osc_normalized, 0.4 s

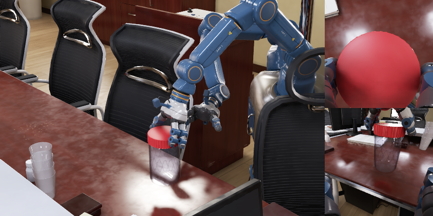R 419 337 120, 39 90 -16, 92 -40 0, 115, tips 0 -80 111, 15 76 115, -15 76 115. L 528 511 169, 37 25 -89, 56 -83 0, 115, tips 0 72 115, 15 -64 117, -15 -75 114. Camera 473 1911 873, 4 -92 -40, -100 -4 -2

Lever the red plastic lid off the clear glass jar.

[0.000, 0.000, 0.000, 0.000, 0.000, 0.000, -1.00, 0.000, 0.000, 0.000, 0.000, 0.000, 0.000, 0.000, 0.000, 0.000, 0.000, 0.000, 0.000, 0.000, 0.000, 0.000, -0.80, 0.000, -0.083, 0.031, 0.000, 0.055, 0.016, 0.000, 0.047, 0.026]
